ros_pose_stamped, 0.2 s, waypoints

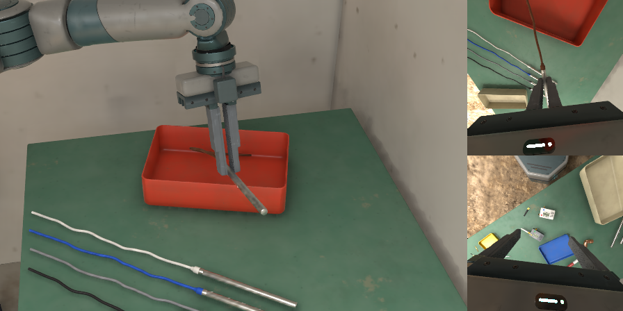R 634 127 1029, 0 0 -100, 0 100 0, 128. L 461 732 991, 24 -21 -95, 66 75 0, 11. Camera 871 -61 1727, -35 70 -63, 89 46 1
right_pose: {position: {x: 0.6340, y: 0.1270, z: 1.0289}, orientation: {x: 0.000, y: -1.000, z: 0.001, w: 0.001}}
right_gripper: {position: 0.1280}
left_pose: {position: {x: 0.4606, y: 0.7317, z: 0.9915}, orientation: {x: 0.346, y: 0.924, z: -0.059, w: 0.153}}
left_gripper: {position: 0.0110}

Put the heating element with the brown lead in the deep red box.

right_pose: {position: {x: 0.6336, y: 0.1273, z: 1.0291}, orientation: {x: 0.000, y: -1.000, z: 0.001, w: 0.000}}
left_pose: {position: {x: 0.4282, y: 0.7662, z: 0.9569}, orientation: {x: 0.244, y: 0.957, z: -0.039, w: 0.149}}
left_gripper: {position: 0.0000}
